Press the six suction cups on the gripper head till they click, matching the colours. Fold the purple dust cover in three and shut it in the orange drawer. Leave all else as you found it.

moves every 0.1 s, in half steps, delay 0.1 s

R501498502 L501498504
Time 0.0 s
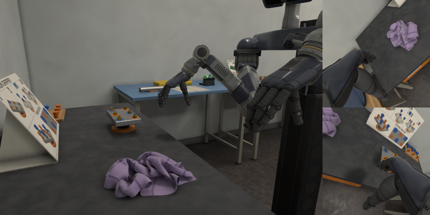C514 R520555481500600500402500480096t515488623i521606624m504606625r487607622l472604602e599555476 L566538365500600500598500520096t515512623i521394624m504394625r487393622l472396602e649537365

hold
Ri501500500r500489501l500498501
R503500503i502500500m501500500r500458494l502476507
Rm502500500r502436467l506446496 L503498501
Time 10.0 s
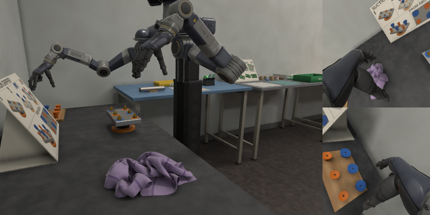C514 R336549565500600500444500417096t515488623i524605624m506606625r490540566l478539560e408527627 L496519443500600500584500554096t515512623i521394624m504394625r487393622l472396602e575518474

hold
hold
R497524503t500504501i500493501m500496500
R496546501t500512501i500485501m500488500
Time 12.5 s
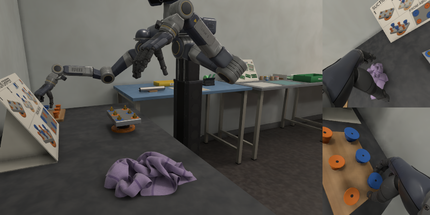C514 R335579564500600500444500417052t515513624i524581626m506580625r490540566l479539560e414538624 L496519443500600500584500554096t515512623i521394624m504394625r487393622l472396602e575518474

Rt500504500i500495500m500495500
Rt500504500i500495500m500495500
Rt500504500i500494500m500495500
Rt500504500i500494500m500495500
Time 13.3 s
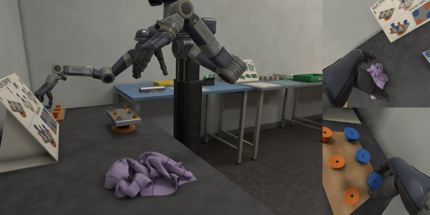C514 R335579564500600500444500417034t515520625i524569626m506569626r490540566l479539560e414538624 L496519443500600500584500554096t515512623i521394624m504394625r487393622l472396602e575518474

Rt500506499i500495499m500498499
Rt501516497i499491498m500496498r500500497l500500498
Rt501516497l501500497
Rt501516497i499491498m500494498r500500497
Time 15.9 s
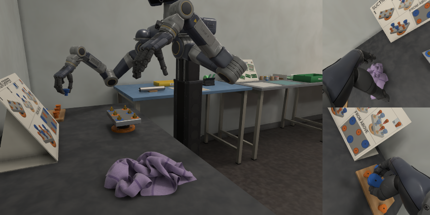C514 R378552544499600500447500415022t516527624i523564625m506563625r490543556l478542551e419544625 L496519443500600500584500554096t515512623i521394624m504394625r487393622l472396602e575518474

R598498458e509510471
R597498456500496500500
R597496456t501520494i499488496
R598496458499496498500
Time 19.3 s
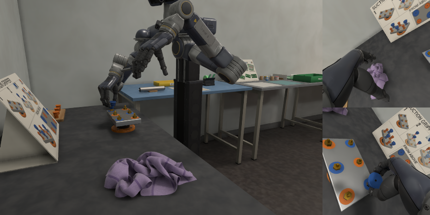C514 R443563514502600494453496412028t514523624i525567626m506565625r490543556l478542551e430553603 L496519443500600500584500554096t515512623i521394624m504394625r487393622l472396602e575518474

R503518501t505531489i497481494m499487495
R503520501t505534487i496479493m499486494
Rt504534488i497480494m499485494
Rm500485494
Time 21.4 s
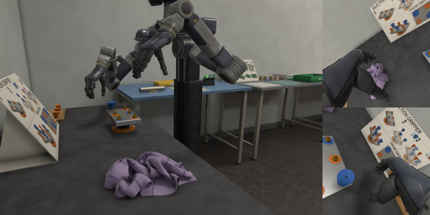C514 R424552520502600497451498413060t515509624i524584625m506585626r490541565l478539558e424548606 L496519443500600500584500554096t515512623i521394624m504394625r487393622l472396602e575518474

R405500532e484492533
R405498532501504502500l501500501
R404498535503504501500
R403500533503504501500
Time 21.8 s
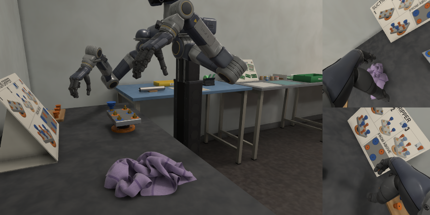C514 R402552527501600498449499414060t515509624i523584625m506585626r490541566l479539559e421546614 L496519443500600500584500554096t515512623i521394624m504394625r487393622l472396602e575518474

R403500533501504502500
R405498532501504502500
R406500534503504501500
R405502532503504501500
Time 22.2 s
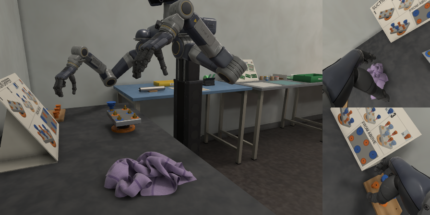C514 R381552533501600500447500415060t515509624i523584625m506585626r490541566l479539559e417543618 L496519443500600500584500554096t515512623i521394624m504394625r487393622l472396602e575518474

R405510532501504502500e483474511
R407516532501504502500
R410526533
R414532531
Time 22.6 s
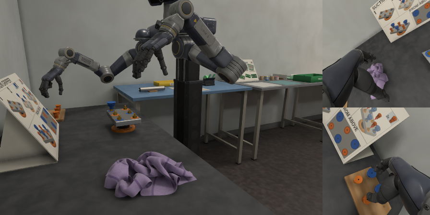C514 R360555540501600501445501417060t515509624i523584625m506585626r490541566l479539559e413537620 L496519443500600500584500554096t515512623i521394624m504394625r487393622l472396602e575518474

R427534527
R444532521
R459526515
R472518510
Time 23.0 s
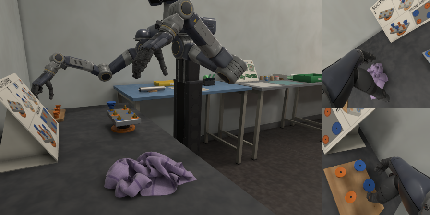C514 R345563545501600501444501417060t515509624i523584625m506585626r490541566l479539559e411534618 L496519443500600500584500554096t515512623i521394624m504394625r487393622l472396602e575518474

R488508507
hold
hold
R501522504
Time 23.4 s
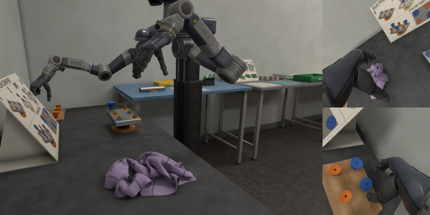C514 R342565546500600501445501417060t515509624i523584625m506585626r490541566l479539559e411533617 L496519443500600500584500554096t515512623i521394624m504394625r487393622l472396602e575518474

R501546504498502501500
R501554502
R501550502
R503540501
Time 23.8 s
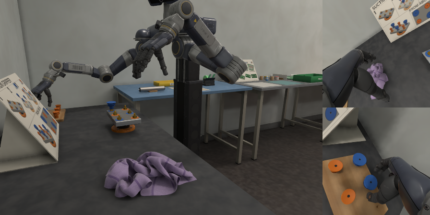C514 R342574546500600500444500417060t515509624i523584625m506585626r490541566l479539559e413536617 L496519443500600500584500554096t515512623i521394624m504394625r487393622l472396602e575518474

R503526501
R501512504
hold
hold
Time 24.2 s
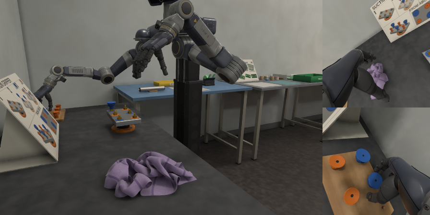C514 R342579546500600500444500417060t515509624i523584625m506585626r490541566l479539559e414538617 L496519443500600500584500554096t515512623i521394624m504394625r487393622l472396602e575518474

Rt500505500i500495500m500495499
Rt500506500
Ri500494500m500495500
Rt500504500i500495500m500496500
Rt500504500i500496500m500496500
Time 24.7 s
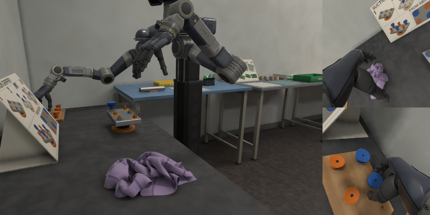C514 R342579546500600500444500417050t515514624i523580625m506580625r490541566l479539559e414538617 L496519443500600500584500554096t515512623i521394624m504394625r487393622l472396602e575518474

Ri500496500m500495500
Rt500504500i500496500m500495500
Rt500504500i500496500m500496500
Rt500504500i500496500m500495500
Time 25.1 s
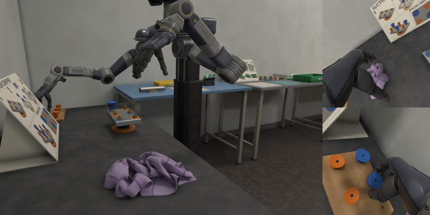C514 R342579546500600500444500417041t515518624i523574625m506574625r490541566l479539559e414538617 L496519443500600500584500554096t515512623i521394624m504394625r487393622l472396602e575518474

Rt500504500i500496500m500496500
Rt500499500i500499500m500496500
Ri500502500m500495500
Rt500505500i500499500m500499500
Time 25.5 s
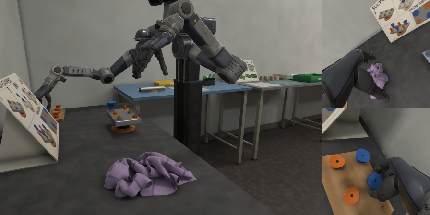C514 R342579546500600500444500417035t515520624i524571625m506570625r490541566l479539559e414538617 L496519443500600500584500554096t515512623i521394624m504394625r487393622l472396602e575518474

Rt501516497i500494499m500496498r500500497l500500498
R503500501t501519496i499491499m500495498
Rt501513497i499494499r500500497l501500497
Rt501513497i499492499m500493498r500500497
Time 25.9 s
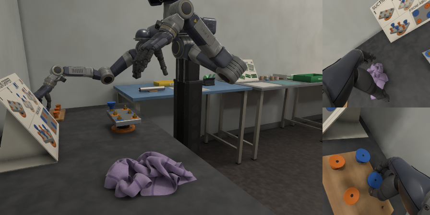C514 R342579546500600500444500417031t515524624i524571625m506569625r490541564l479539558e414538617 L496519443500600500584500554096t515512623i521394624m504394625r487393622l472396602e575518474

R501498502i499492498r500500497l501501498
Rt501515497i499490498m500491497r500500497l500500498
Rr500500497l500500498
Rt501516496i499491498l500500498
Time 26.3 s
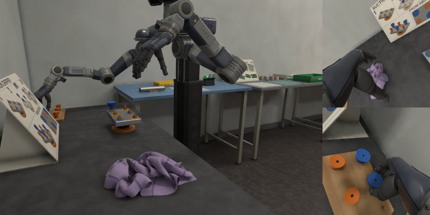C514 R342579546500600500444500417028t515525624i523569625m506567625r490541561l479540555e414538617 L496519443500600500584500554096t515512623i521394624m504394625r487393622l472396602e575518474

Rr500501497l500501498
Rt502516496i499491498m499492498l500501498
Rt502517496i499490498m499491498r500501498l500501498
Rm499491497
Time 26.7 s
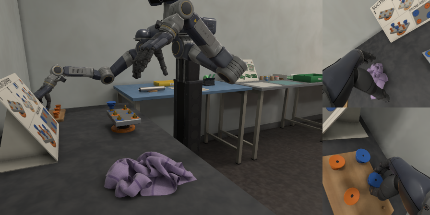C514 R342579546500600500444500417025t515527624i523568625m507566625r490541558l479541553e414538617 L496519443500600500584500554096t515512623i521394624m504394625r487393622l472396602e575518474

Rt502518495i499489497m500491496r499501499l500501499
Rm500491496
Rt502518495
Rt502519495r500501499
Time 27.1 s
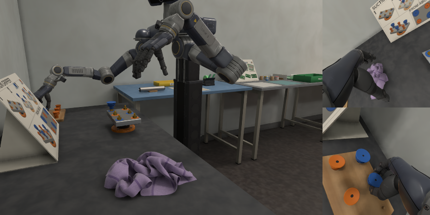C514 R342579546500600500444500417024t515527624i523567625m506565624r490542557l478542551e414538617 L496519443500600500584500554096t515512623i521394624m504394625r487393622l472396602e575518474

R501494502t502520494i499489498m499490497
R503476501t502520494
R506452500t502520494i499489497e488482507
R522430496
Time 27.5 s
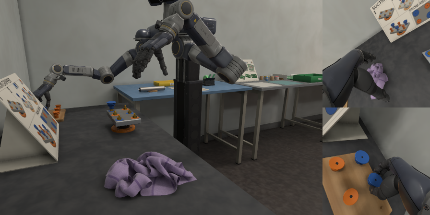C514 R342576546500600500444500417022t515528624i524566625m506564625r490543556l478542551e414538617 L496519443500600500584500554096t515512623i521394624m504394625r487393622l472396602e575518474

R543416489
R563420481
R578434476
R590452472499498498500
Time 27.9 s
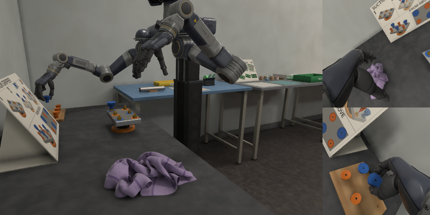C514 R353559542499600500444500417021t515528624i524566625m506564625r490543556l478542551e413536619 L496519443500600500584500554096t515512623i521394624m504394625r487393622l472396602e575518474

R595466470
R601480467e510514492
R603490467502496499500
R603494467
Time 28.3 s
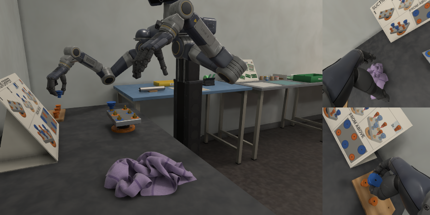C514 R374553535499600500445500417021t515528624i524566625m506563625r490543556l478542551e415539619 L496519443500600500584500554096t515512623i521394624m504394625r487393622l472396602e575518474

R603496467499496498500
R603498467499496498500
R601498467
R601496467500496500500e508504469
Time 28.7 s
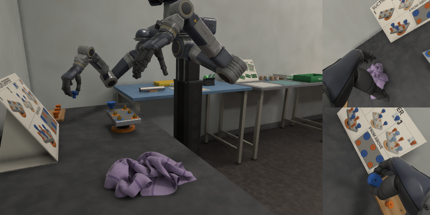C514 R396552527500600500447500415021t515528624i524566625m506563625r490543556l478542551e419544615 L496519443500600500584500554096t515512623i521394624m504394625r487393622l472396602e575518474

R601496467e505500466
R603496467499496498500
R603498467499496498500
R601498467500496500500
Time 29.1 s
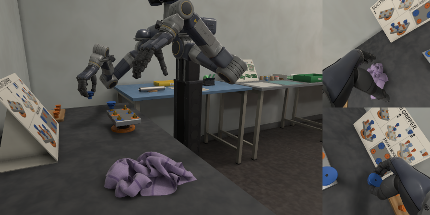C514 R418551520500600500449500414021t515528624i524566625m506563625r490543556l478542551e421545607 L496519443500600500584500554096t515512623i521394624m504394625r487393622l472396602e575518474

R601496467
R601496467499496498500
R604496469e519486440
R602496469500496500500
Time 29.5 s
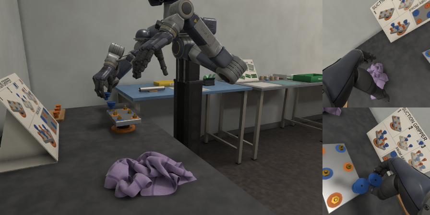C514 R441551512500600500451500413021t515528624i524566625m506563625r490543556l478542551e425544595 L496519443500600500584500554096t515512623i521394624m504394625r487393622l472396602e575518474

R597496469
R586498473500498500500
R571498478500498500500
R554498485499498498500
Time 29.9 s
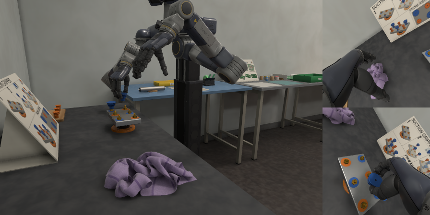C514 R461551505500600500453500412021t515528624i524566625m506563625r490543556l478542551e430541582 L497519443500600500584500554096t515512623i521394624m504394625r487393622l472396602e575518474

R537498491
R518498498
R504498501
hold
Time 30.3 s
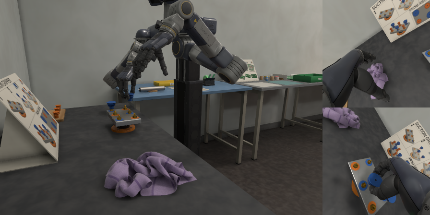C514 R468550503501600500453500412021t515528624i524566625m506563625r490543556l478542551e434540577 L496519443500600500584500554096t515512623i521394624m504394625r487393622l472396602e574518474

hold
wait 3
R499500504t501520494i498489497m500491496
hold
hold
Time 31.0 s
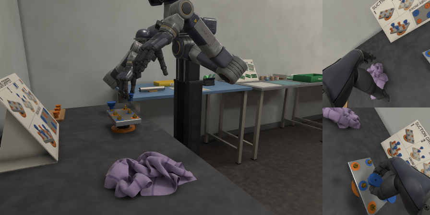C514 R467551503501600500453500411021t515528624i524565625m506563625r490543556l478542551e434540577 L496519443500600500584500554096t515512623i521394624m504394625r487393622l472396602e575518474

hold
R501514504496500499500
R499530504493500498500
R498536505493500498500e496524529
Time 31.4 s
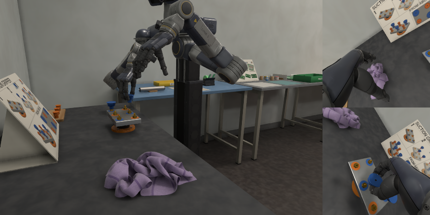C514 R468553503501600498454499411021t514528624i523565625m506563625r490543556l478542551e434541578 L496519443500600500584500554096t515512623i521394624m504394625r487393622l472396602e575518474

R499536504
R499528504497500499500
R501520504
R501512502
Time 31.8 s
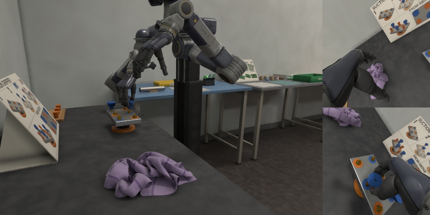C514 R467560503502600496454497411023t514527624i524566625m506564625r490543556l478542551e434546583 L496519443500600500584500554096t515512623i521394624m504394625r487393622l472396602e574518474

R501510502
R501506504
hold
hold
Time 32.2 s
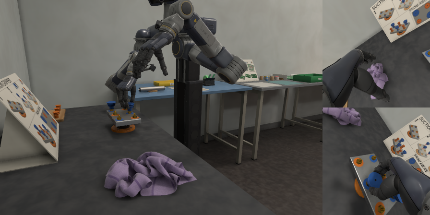C514 R467562503502600495453497412025t514526624i524568626m505565625r490543556l478542551e435547584 L496519443500600500584500554096t515512623i521394624m504394625r487393622l472396602e574518474

R501504504t503526491i497484495m500488495
R501508504t504532488i497481494m500485494
R503510503t504533488
R503512503t504534487
R503516503i497480493
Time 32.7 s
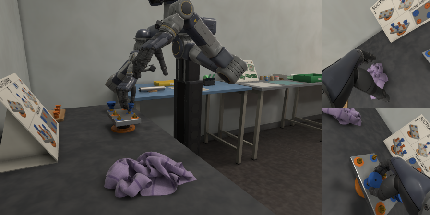C514 R467563503502600495454496412026t514525624i524569626m505565625r490543556l478542551e435547585 L496519443500600500584500554096t515512623i521394624m504394625r487393622l472396602e574518474

R503518503
hold
R503518503t505534487i498482495m500485494
R503516503
